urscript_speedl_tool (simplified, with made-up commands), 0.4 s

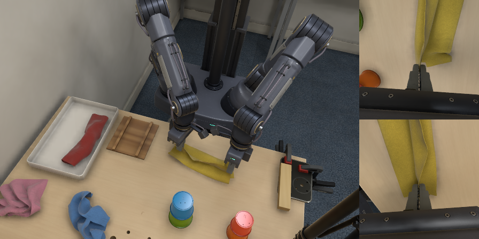R 57 952 672, -1 100 -4, -57 -3 -82, 2. L 227 918 562, -7 99 -15, 44 16 88, 2. Base. Camera 988, 4 76 64, 100 -6 0

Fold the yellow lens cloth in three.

right: speedl(in_tool([-0.002, -0.009, -0.012, -0.52, 0.01, -0.06]), a=5)
right: rq_move(248)
left: speedl(in_tool([-0.002, 0.041, 0.014, 0.43, -0.01, 0.00]), a=5)
left: rq_move(248)
set_base([0.000, 0.000, 0.000])
